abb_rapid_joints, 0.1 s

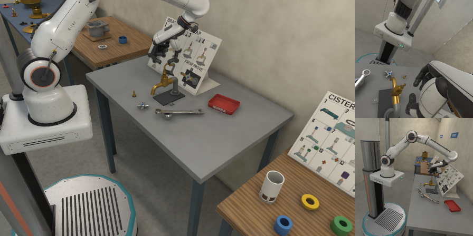R joints -14 39 75 -22 122 168, 554 184 1012, 0 1 -100, -95 32 1, 12, tips 25 43 155, 25 90 156, 9 62 105, -14 57 94, -30 55 84. Torso joints 561. Base. Camera 223 -875 1570, 28 73 -62, 94 -33 4
MoveAbsJ [-14.0,38.8,74.8,-22.0,121.7,167.7], vmax, fine, tool0;
g_MoveTo 11.6;
Set_thumb [24.5,43.1,154.6];
Set_index [25.1,90.4,156.5];
Set_middle [9.1,61.6,105.5];
Set_ring [-14.0,57.2,93.9];
Set_little [-30.4,55.5,84.4];
Set_torso [560.9];
Set_base [0.0,0.0,0.0];

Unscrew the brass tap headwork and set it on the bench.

MoveAbsJ [-13.1,41.0,75.0,-21.5,121.9,168.0], vmax, fine, tool0;
g_MoveTo 11.7;
Set_thumb [24.6,42.9,154.7];
Set_middle [9.1,61.7,105.7];
Set_ring [-13.9,57.3,93.5];
Set_little [-30.1,55.5,84.3];
Set_base [0.1,-0.1,0.0];
